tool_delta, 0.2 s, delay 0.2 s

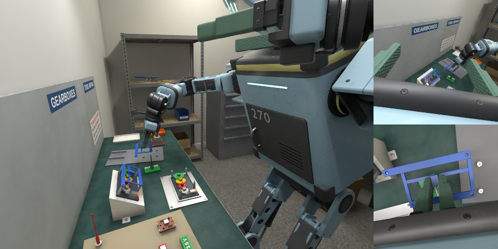R -204 337 773, -35 93 -8, -23 0 97, 11. L 63 -39 305, -79 7 61, 61 6 79, 110. Base. Camera 460, -1 30 95, 100 2 0

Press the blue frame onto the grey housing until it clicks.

R439426475502499497490 L500500500 B500500500
